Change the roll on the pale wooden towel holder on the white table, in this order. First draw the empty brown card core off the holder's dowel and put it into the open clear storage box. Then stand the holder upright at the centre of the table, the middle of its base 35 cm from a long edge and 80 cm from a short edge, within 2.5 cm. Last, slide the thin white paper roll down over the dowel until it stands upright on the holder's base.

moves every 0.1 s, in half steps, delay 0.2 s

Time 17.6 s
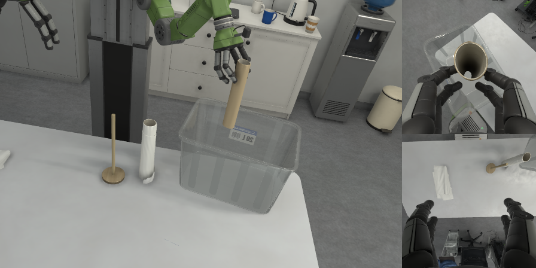C537 R404591445500600500600500492126t518426647i518574647m482574647r482426647e389556516 L543621489537584461428499430032t518524647i518476647m482479646r482521646e486620560

L499610501
L496610501i500502500
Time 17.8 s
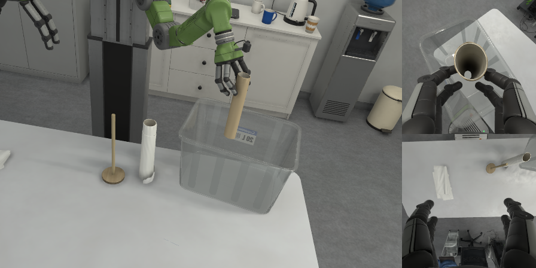C537 R404591445500600500600500492126t518426647i518574647m482574647r482426647e389556516 L546635489537584461428500430032t518524647i518476647m482479646r482521646e485625563

L496610501m500499500r500501500
L496610501
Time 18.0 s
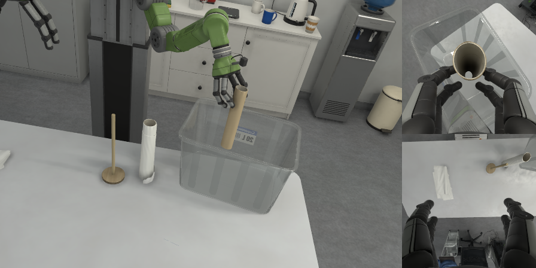C537 R404591445500600500600500492126t518426647i518574647m482574647r482426647e389556516 L546647489537584461428500430033t518524647i518475647m482479646r482521646e482630567

L496604501499500499500t500499500
L496592501
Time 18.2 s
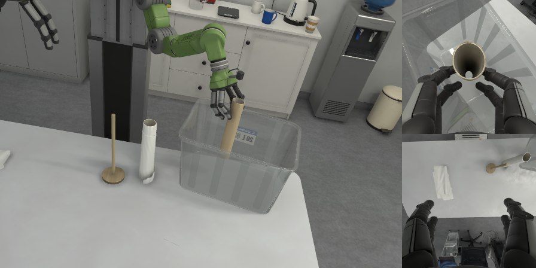C537 R404591445500600500600500492126t518426647i518574647m482574647r482426647e389556516 L546656489537584461428500430033t518524647i518475647m482478646r482522646e480634570

L494572503
L494552503
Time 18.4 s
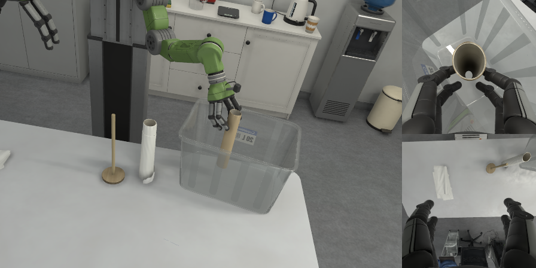C537 R404591445500600500600500492126t518426647i518574647m482574647r482426647e389556516 L546669489538584461429500430033t518524647i518475647m482478646r482522646e478636572

L496532501
hold
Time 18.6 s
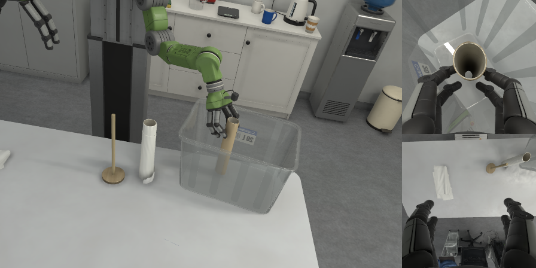C537 R404591445500600500600500492126t518426647i518574647m482574647r482426647e389556516 L546677490538584461429500430033t518525647i518475647m482478646r482522646e477638574

hold
hold
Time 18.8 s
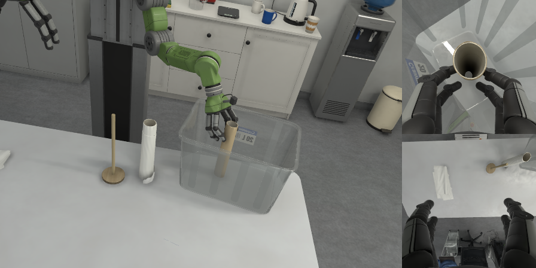C537 R404591445500600500600500492126t518426647i518574647m482574647r482426647e389556516 L546679490538584461428500430033t518525647i518475647m482478646r482522646e476638575

hold
hold
L497498500
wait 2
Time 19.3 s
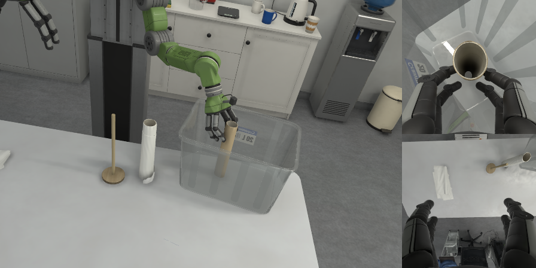C537 R404591445500600500600500492126t518426647i518574647m482574647r482426647e389556516 L546679490538584461428500430033t518525647i518475647m482478646r482522646e476639575

hold
L497496503t500499500i500501500
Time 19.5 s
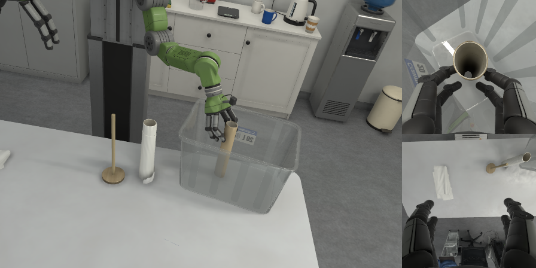C537 R404591445500600500600500492126t518426647i518574647m482574647r482426647e389556516 L546679489538584461428500430033t518525647i518475647m482478646r482522646e476639575

Lt500499500i500501500
L499494501t500501500i500499500m500499500r500501500
L500492503t500502500i500498500m500498500r500502500
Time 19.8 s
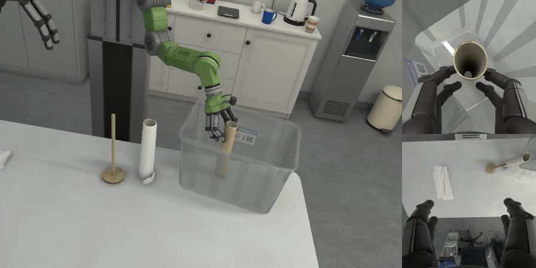C537 R404591445500600500600500492126t518426647i518574647m482574647r482426647e389556516 L546679489538584461428500430033t518525647i518475647m482478646r482522646e476639575

L500476503t500503500i500497500m500497500r500503500
L497454503t500503500i500497500m500496500r500504500
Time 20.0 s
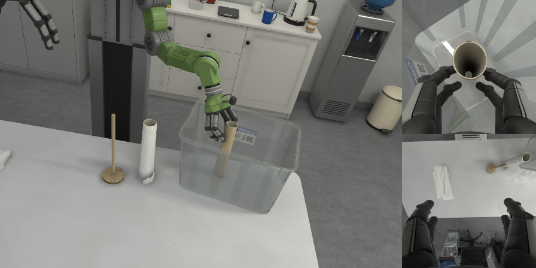C537 R404591445500600500600500492126t518426647i518574647m482574647r482426647e389556516 L546679489538584461428500430034t518525647i518475647m482478646r482522646e476638575

L497426503t500507499i500493499m500491500r500509500
L494406500t500507499i500493499m500490500r500510500
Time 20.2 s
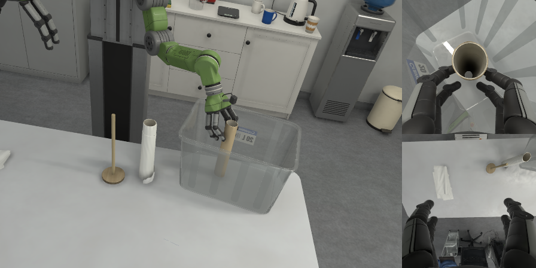C537 R404591445500600500600500492126t518426647i518574647m482574647r482426647e389556516 L546677489538584461428500430038t518527647i518473648m482476646r482524646e476638575

L483402497
L467408496t500502500
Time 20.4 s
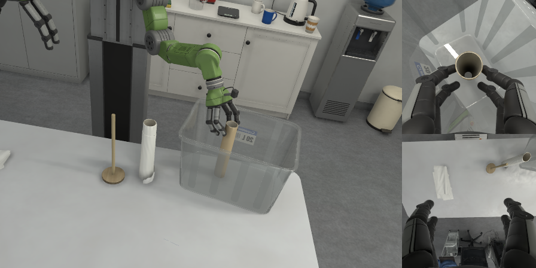C537 R404591445500600500600500492126t518426647i518574647m482574647r482426647e389556516 L546670489538584461428500430043t518530647i518470647m482473646r482527646e477637574

R497500503 L448428494501508501500
L431448491501516501500
